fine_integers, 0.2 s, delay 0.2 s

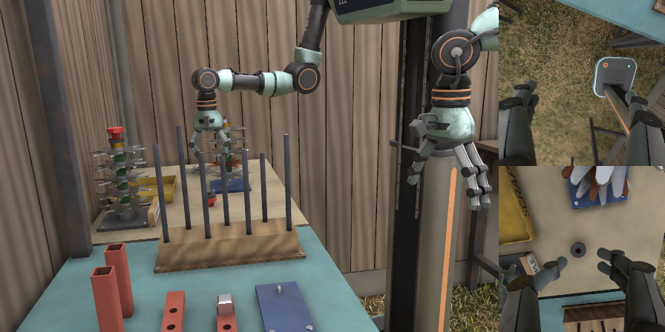R 465 -272 148, 1 1 -100, -94 35 0, 44, tips 0 -30 145, 12 30 146, -12 31 146. L 203 363 188, 0 0 -100, 0 -100 0, 126, tips 0 75 145, 12 -74 147, -12 -74 147. Base. Camera 755 866 422, -33 -91 -25, -93 36 -5
46538,-27220,14817,-17836,25693,81,4366,0,-3013,14477,1152,3018,14630,-1151,3107,14622,20291,36295,18764,31368,31,-18,12610,0,7514,14545,1151,-7408,14653,-1151,-7407,14654,0,0,0

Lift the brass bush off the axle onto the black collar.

41781,-30575,23100,-17796,25597,263,4765,0,-3241,14508,1151,3170,14626,-1152,3215,14618,20328,36307,18758,31374,30,-22,12610,0,7515,14544,1152,-7410,14652,-1151,-7410,14652,-5,-4,2
